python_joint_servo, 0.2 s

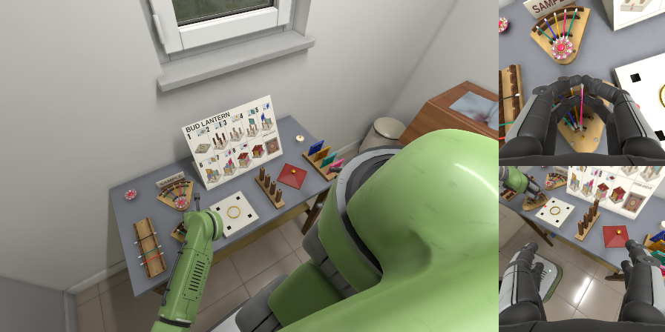R joints 88 -41 92 53 153 164 97, 253 -458 211, 63 35 -70, 48 -88 -1, 126, tips 18 -74 147, 18 74 147, -18 74 147, -18 -74 147. L joints -46 -15 45 64 130 82 -87, 492 -76 48, 58 0 -81, -31 -92 -22, 0, tips 18 6 146, 18 -7 146, -18 -8 147, -18 8 147. Torso joints 752. Base. Camera 93 -44 811, 51 -34 -79, -56 -83 0
right.servo_j([1.529, -0.722, 1.600, 0.922, 2.663, 2.861, 1.695])
right.gripper.move(0.126)
right.move_thumb(0.018, -0.074, 0.147)
right.move_index(0.018, 0.074, 0.147)
right.move_middle(-0.018, 0.074, 0.147)
right.move_ring(-0.018, -0.074, 0.147)
left.servo_j([-0.797, -0.256, 0.785, 1.111, 2.270, 1.438, -1.512])
left.gripper.move(0.000)
left.move_thumb(0.018, 0.006, 0.146)
left.move_index(0.018, -0.007, 0.146)
left.move_middle(-0.018, -0.008, 0.147)
left.move_ring(-0.018, 0.008, 0.147)
torso.move(0.752)
base.move(0.000, 0.000, 0.000)

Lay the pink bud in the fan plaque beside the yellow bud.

left.servo_j([-0.794, -0.252, 0.769, 1.104, 2.286, 1.409, -1.512])
left.move_thumb(0.018, 0.003, 0.145)
left.move_index(0.018, -0.003, 0.145)
left.move_middle(-0.018, -0.001, 0.144)
left.move_ring(-0.018, 0.003, 0.144)
